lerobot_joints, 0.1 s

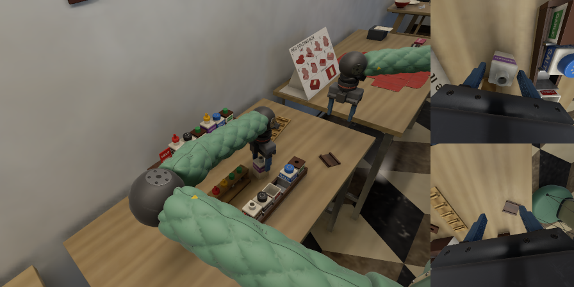R joints 107 68 -101 121 -83 90 -48, 645 -361 182, 0 0 -100, -98 -18 0, 70. L joints 99 25 -105 102 95 -76 -22, 741 -25 70, 0 0 -100, -99 13 0, 68. Torso joints 532. Camera 216 522 807, 64 -42 -64, -60 -79 -9
{"right_j1.pos": 106.8, "right_j2.pos": 67.9, "right_j3.pos": -101.4, "right_j4.pos": 120.8, "right_j5.pos": -82.9, "right_j6.pos": 90.2, "right_j7.pos": -48.0, "right_grip.pos": 64, "left_j1.pos": 98.8, "left_j2.pos": 25.1, "left_j3.pos": -105.5, "left_j4.pos": 102.0, "left_j5.pos": 95.1, "left_j6.pos": -76.4, "left_j7.pos": -22.4, "left_grip.pos": 62, "t1.pos": 532.4}

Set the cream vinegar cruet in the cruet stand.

{"right_j1.pos": 106.9, "right_j2.pos": 67.9, "right_j3.pos": -101.4, "right_j4.pos": 120.9, "right_j5.pos": -82.9, "right_j6.pos": 90.2, "right_j7.pos": -47.9, "right_grip.pos": 64, "left_j1.pos": 98.3, "left_j2.pos": 25.1, "left_j3.pos": -105.7, "left_j4.pos": 101.9, "left_j5.pos": 94.6, "left_j6.pos": -76.1, "left_j7.pos": -22.3, "left_grip.pos": 62, "t1.pos": 532.5}
